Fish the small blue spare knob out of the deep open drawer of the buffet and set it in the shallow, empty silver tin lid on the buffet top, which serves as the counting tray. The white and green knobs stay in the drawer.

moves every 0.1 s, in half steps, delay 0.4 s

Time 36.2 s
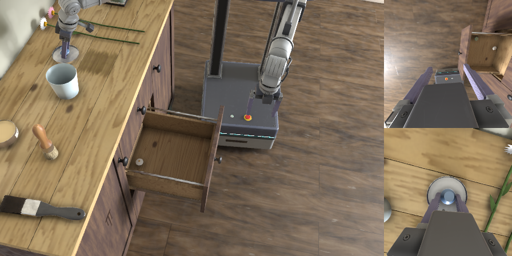C555 R381767526470595501504500600037e421707540 L574769455500600500400500508080e582707479

hold
hold
hold
hold
hold
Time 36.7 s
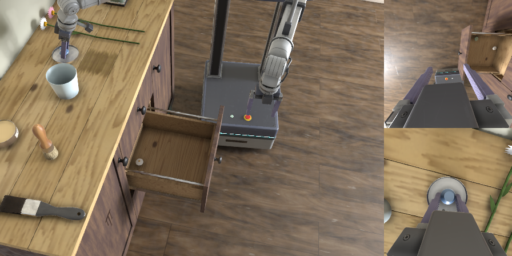C555 R381767526471596501504500600037e420707540 L574769455500600500400500508080e583707478

hold
R503494501 L501496502
R503484501e500488500 L501486502e500488500
R503468501e500472500 L503470501e500472500
R503452501e503460501 L503452501e500460500
R503440501e506452501 L503442501e500452500
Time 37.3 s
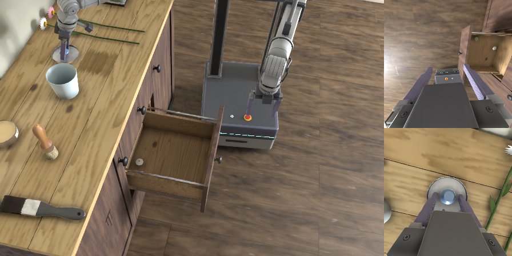C555 R381767526471596501504500600053e420707540 L574769455500600500400500508080e583707478

R503436501e507452500 L503436501e500452500
R501434502e507452500 L503436501e500452500
R501436502e504452502 L503436501e500452500
R501444502e498452501 L501444502e500452500
